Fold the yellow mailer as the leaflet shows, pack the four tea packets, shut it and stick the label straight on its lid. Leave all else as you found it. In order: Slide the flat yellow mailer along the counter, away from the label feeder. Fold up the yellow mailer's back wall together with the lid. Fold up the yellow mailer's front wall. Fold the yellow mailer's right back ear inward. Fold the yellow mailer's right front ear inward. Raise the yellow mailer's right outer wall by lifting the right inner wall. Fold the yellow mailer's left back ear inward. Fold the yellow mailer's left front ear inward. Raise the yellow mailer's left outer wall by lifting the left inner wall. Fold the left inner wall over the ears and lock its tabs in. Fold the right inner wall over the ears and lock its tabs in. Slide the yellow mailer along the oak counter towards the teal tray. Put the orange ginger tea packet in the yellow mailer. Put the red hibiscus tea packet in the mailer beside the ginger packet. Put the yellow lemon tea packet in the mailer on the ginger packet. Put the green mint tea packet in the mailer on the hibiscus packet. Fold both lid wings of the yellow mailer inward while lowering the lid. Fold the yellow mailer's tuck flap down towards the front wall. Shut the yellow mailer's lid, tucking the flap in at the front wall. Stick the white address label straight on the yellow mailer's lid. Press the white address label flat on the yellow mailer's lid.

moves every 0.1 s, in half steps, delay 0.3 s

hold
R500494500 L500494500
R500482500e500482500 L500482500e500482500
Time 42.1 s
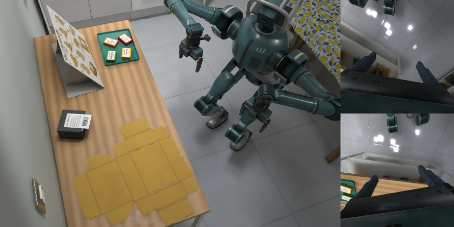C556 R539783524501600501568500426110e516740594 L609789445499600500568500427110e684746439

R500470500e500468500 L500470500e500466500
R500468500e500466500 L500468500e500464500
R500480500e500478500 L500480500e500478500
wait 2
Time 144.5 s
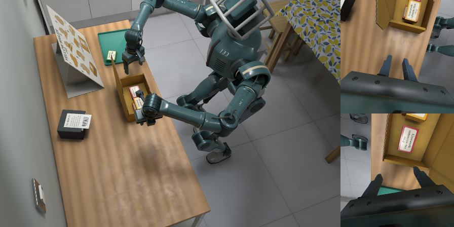C556 R468799529499600499433498426085e494742600 L489782435488596523594503535030e568750417

R421518567502456501500e503514516
R420518564502458501500e499512504
R420516564502458501500e496516499
R425518563502458501500e496516494
R438516551502464501500
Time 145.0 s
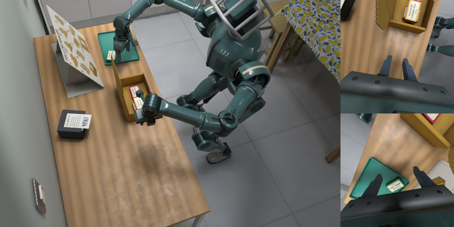C556 R452802551500600499465499406085e496747613 L489782435488597523594504535030e568750417

R455510534499476502500
R476504519499486502500
hold
R501498498502500501500
hold
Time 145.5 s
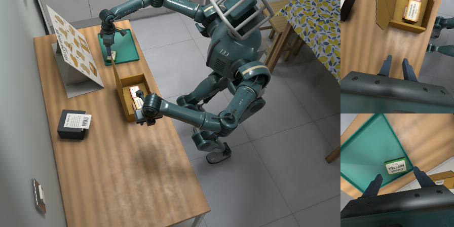C556 R433806566500600499498499400085e494751611 L489782435488597523594504535030e568750417

R498504499
R498522499
R498542499500498500500
R498554499
R498556499
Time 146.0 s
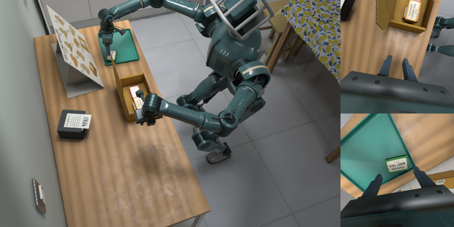C556 R432807566499600500500500400085e494751610 L489782435488597523594504535030e568750417

R498550499
R500540500
R500524500
hold
hold
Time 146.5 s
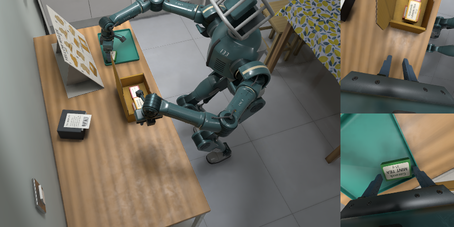C556 R432820566500600500501500400085e493757610 L489782435488597523594504535030e568750417

R500498500500500500495
hold
R500500500500500500495
hold
R500500500500500500495
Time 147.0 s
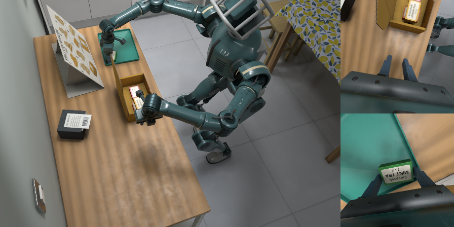C556 R432823566500600500501500400081e493758610 L489782435488597523594504535030e568750417

hold
hold
hold
R501478498500500500495
R506454496500498500500
R522440482500496500500
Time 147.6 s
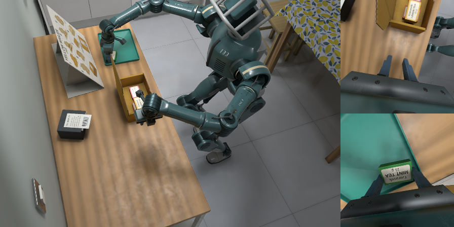C556 R432823566500600500501500400074e493758610 L489782435488597523594504535030e568750417

R540438468500494500500
R558448454500492500500
R572458444500492500500
R576466441500490500500e506472502
R575464438499490497500
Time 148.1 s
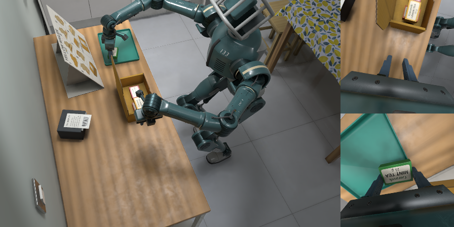C556 R435813563499600500503500400073e494753611 L489782435488597523594503535030e568750417

R575464438499490497500
R573466436500488500500
R560476426500488500500
R545486414501488498500
R530498404501486498500
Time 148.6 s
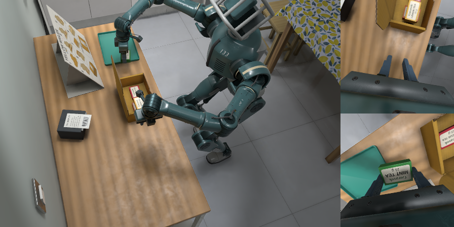C556 R457801546499600499512499401073e495746612 L489782435488597523594503535030e568750417

R521504399498486499500e492492414
R517508399497486501500
R513512402499486502500
R511536421500488500500
R507560443500492500500
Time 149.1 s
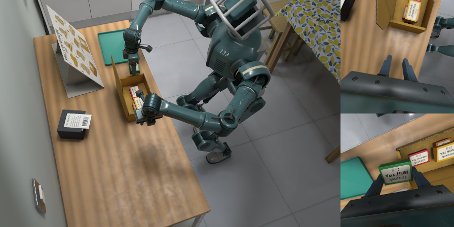C556 R469798522500600500525500403073e493743594 L489782435488597523594503535030e568750417

R502570471
R501566492497498501500
R500550500
R499532502500500500514
R500516500
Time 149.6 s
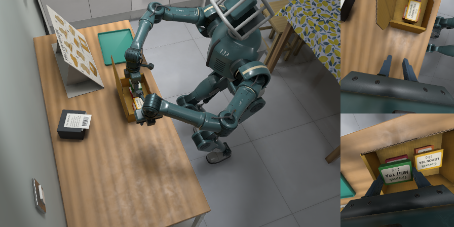C556 R471809504500600500533500406073e493749576 L489782435488597523594504535030e568750417

hold
hold
hold
hold
hold
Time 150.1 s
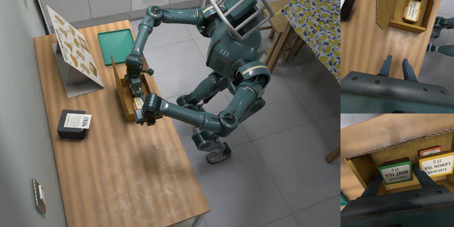C556 R471817504500600499534500406087e492753576 L489782435488597523594504535030e568750417

hold
R500478500
R500452500500500500460
R500428504500500500460
R498416516500500500460
R493430547500500500460
R490454577500500500466
R487468591e502480586
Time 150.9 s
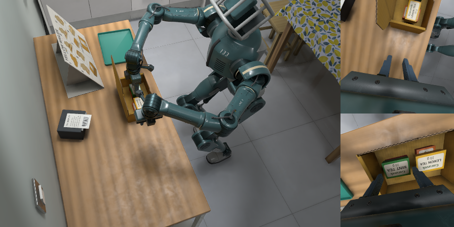C556 R471808504500600499534500406075e493749577 L489782435488597523594503535030e568750417

R485472597e506482586
R486474595501502498500
R483476590500508496500
R476478564497524490500
R472482534495540485500
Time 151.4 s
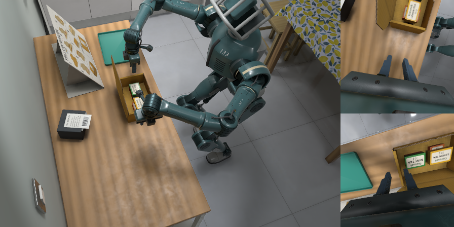C556 R468794524499600499534499406032e494742596 L489782435488596523594504535030e568750417

R471486508494548483500
R472490496492552482500
R473490492494552483500
R471490493494552483500 L497500501500500500503
R471490491491552484500 L481498506501500498500
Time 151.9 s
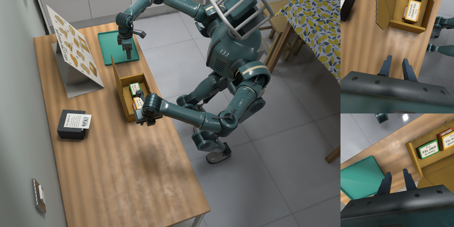C556 R463789538507600495512494401032e495742606 L489782435488596523594504535030e568750417

R471492491491552484500e496502488 L461496513501500496500
R469492491492552482500e499498487 L440494522501502496500
R469490491492552482500 L426494526501502496500
R469488491491552484500 L434494522501500496500
R467490490491552484500 L453494517499500497500
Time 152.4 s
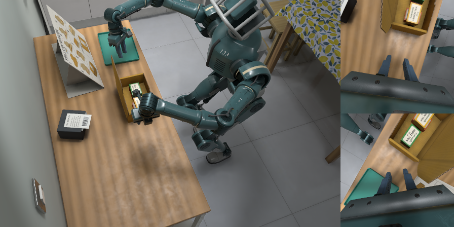C556 R454786536519596480457490410032e494744602 L485782437489597524594502535033e563749421

R469490491492550482500 L478496509
R469490491492550482500 L493498502500500500500
R471490491493544485500
R477492493495534490500
R488496498498520495500
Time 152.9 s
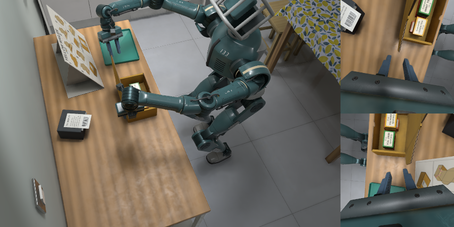C556 R446783533521591464421494439032e493745599 L471781442493597525594498534033e548746437

hold
hold
hold
R502502484499500502500 L499502515499500502500
R506504468499498504500 L495504530
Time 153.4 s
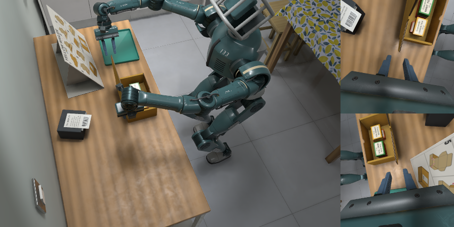C556 R440781532517587454406501466032e493745598 L471781442493597525594498534033e547746438

R511504459499498502500 L490506539499500502500
R514504456 L483506545
R514504458 L484504541
R511504466 L488504532
R508502479 L493502519
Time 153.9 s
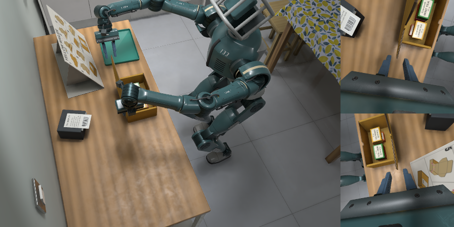C556 R442782526516587454406499466032e492746596 L470782447492597525594500534033e547747437

hold
hold
R499500502500500500468 L500500500500500500467
hold
hold
